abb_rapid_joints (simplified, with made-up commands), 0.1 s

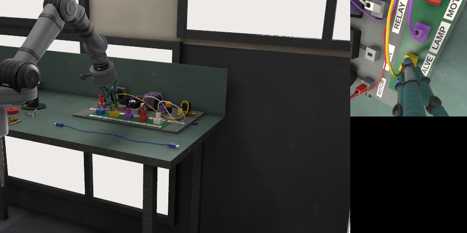R joints 52 -49 37 99 0 22 16, 665 -149 65, 41 0 -91, -45 -87 -21, 17. Torso joints 747. Base. Camera -859 -1100 555, 88 38 -29, 41 -91 3
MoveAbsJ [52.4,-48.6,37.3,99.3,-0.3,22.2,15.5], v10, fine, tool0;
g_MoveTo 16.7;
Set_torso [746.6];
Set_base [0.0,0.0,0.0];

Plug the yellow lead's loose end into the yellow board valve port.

MoveAbsJ [51.9,-48.0,36.2,98.9,-1.1,23.9,15.4], v100, fine, tool0;
g_MoveTo 0.0;
